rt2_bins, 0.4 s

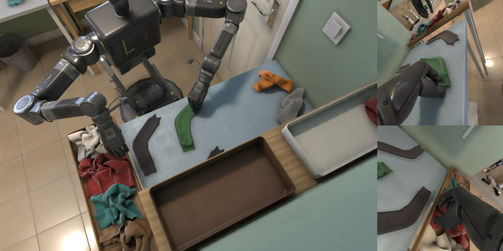R 478 -332 132, 0 0 -100, 98 -21 0, 30, tips 15 24 124, 21 69 125, 4 70 125, -12 70 121, -28 72 109. L 462 52 18, 4 -12 -99, -31 94 -12, 0, tips 14 -37 125, 21 -53 126, 5 -51 126, -13 -47 121, -28 -49 110. Base. Camera 902 -295 1043, -33 23 -92, 62 78 -3

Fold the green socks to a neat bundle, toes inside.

0 128 128 128 128 128 128 175 128 128 128 128 128 128 128 128 128 128 128 128 128 128 128 129 124 129 122 127 127 255 128 128 128 128 128 128 128 128 128 128 128 128 128 128 128 128 128 128
